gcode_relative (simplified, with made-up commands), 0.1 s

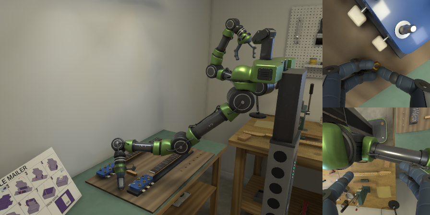R 222 -273 1547, -17 4 -98, 99 0 -17, 90, tips 0 -54 146, 12 53 147, -12 53 147. L 577 566 872, -5 4 -100, -71 70 6, 3, tips 0 11 128, 12 -12 131, -12 -6 129. Base. Camera -280 1441 1672, 54 -79 -27, -82 -57 1

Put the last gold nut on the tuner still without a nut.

T1 G91 G1 X0.0 Y0.0 Z0.0 A0.0 B0.0 C0.0 S90.1
T2 G91 G1 X0.3 Y0.4 Z3.9 A0.0 B0.0 C0.0 S0.6
